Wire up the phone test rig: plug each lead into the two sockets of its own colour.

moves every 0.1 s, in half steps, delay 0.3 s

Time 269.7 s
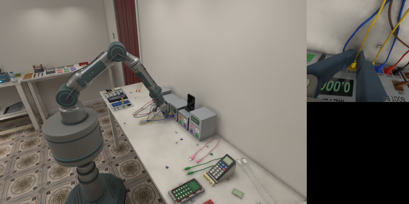C528 R520688543529593522457492590005e446552516

hold
R513492506501500492504
R498496500
R491492497
R485486496
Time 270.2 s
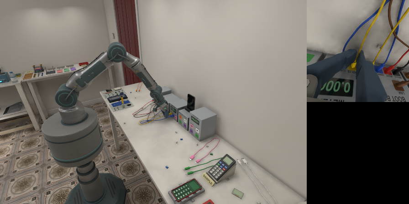C528 R521688543528594522456492590005e447553516

R474470488
R464458482502502500500
R463448474500506502500
R467448463500512502500
R470452440501528504500
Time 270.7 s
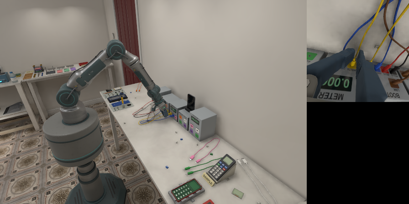C528 R518685542531592522456493590010e444548516

R471460424503542506500
R480476441503534506500
hold
R497500496
hold
